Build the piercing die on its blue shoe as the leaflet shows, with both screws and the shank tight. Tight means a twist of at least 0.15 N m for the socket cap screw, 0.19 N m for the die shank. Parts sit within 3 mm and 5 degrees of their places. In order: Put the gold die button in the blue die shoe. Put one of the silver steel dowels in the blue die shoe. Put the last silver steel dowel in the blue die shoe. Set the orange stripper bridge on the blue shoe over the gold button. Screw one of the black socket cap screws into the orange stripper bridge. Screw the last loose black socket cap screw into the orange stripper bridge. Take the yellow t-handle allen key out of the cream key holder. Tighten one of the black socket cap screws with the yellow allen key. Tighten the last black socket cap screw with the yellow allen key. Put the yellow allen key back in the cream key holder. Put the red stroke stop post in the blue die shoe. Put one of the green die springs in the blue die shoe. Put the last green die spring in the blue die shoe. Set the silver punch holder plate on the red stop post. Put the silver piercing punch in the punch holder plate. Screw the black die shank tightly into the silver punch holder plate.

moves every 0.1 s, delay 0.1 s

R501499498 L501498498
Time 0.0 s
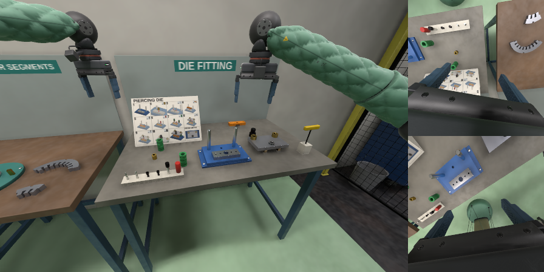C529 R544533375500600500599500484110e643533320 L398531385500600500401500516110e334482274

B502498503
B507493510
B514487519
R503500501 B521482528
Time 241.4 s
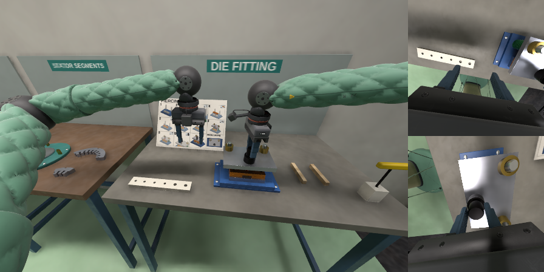C529 R543576352501600502483498599037e655503296 L485568358500600500599500489070e362534344

R501499499500444499500
R500499499500444499500
R500499499500444499500e501517508
R500498499500444499500
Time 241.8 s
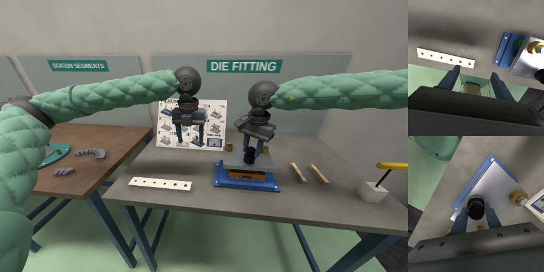C529 R543577352500600502423499564037e656509297 L485568357500600500599500489070e362534344

R500498499500445499500
R500499499500444498500e501517508
R500499499500445498500
R500498499500443499500e501515506
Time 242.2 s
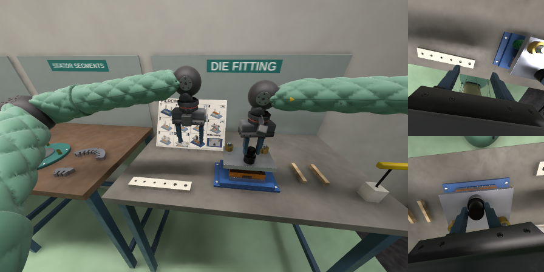C529 R543576352501600502401501488037e657514299 L485568357500600500599500489070e362534344

R500499499500443499500
R500499499500445499500
R500499498500445499500e500515506
R500499499500444499500
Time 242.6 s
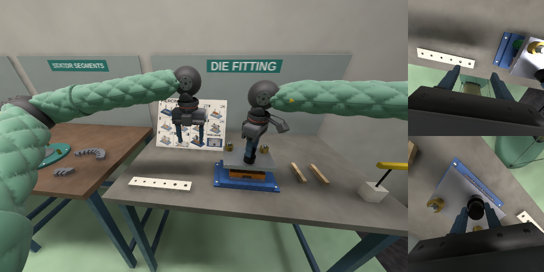C529 R543576352500600502450502413037e658521301 L485567357500600500599500489070e362534344

R500498499500444498500e498513507
R500499499500445498500
R499498499500444499500e499514506
R500499498499444499500
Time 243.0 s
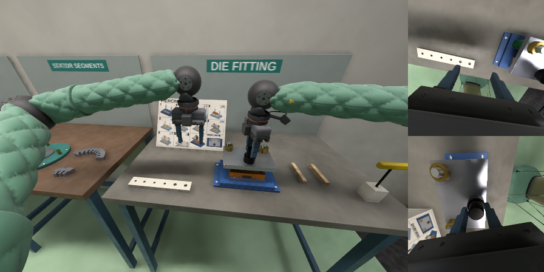C529 R543576352501600503520503402037e658525302 L485568357500600500599500489070e362534344

R500498499499444498500e499512506
R500500499500445498500
R499499499500444499500e499512505
R500499499500445499500
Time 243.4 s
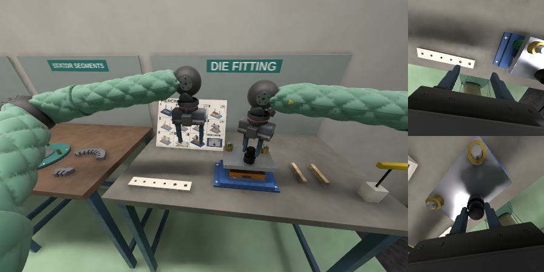C529 R543576352500600503590501457037e659531304 L485568357500600500599500489070e362534344

R500498499500445498500
R500499499500444498500e499512505
R500499499499443499500
R500498499500443499500
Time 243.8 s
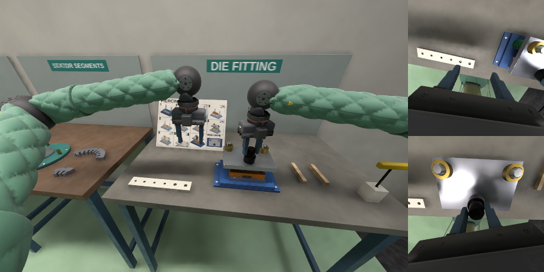C529 R543576352501600503597499526037e658534305 L485568357500600500599500489070e362534344

R500499499500448499500e497511505
R500499499500467499500
R500498498500487499500
hold
